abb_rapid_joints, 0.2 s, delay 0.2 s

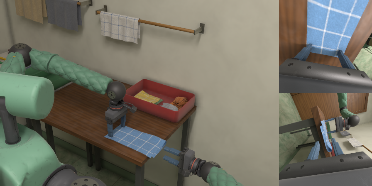R joints 81 71 -103 117 5 45 -25, 626 -208 0, 0 100 0, 0 0 100, 40. L joints 106 38 -105 121 97 -79 -9, 630 68 14, 0 0 -100, -100 0 0, 86. Torso joints 456. Camera -357 -710 903, 73 48 -48, 56 -83 2
T_ROB_R: MoveAbsJ [80.8,71.0,-102.5,116.8,5.4,44.8,-25.4], vmax, fine, tool0;
T_ROB_R: g_MoveTo 39.8;
T_ROB_L: MoveAbsJ [105.7,38.0,-105.4,120.9,97.4,-79.0,-9.5], vmax, fine, tool0;
T_ROB_L: g_MoveTo 85.7;
Set_torso [456.2];

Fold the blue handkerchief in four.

T_ROB_R: MoveAbsJ [80.5,70.3,-102.2,117.1,5.5,43.7,-25.5], vmax, fine, tool0;
T_ROB_L: MoveAbsJ [105.6,38.0,-105.4,121.0,97.2,-78.9,-9.4], vmax, fine, tool0;
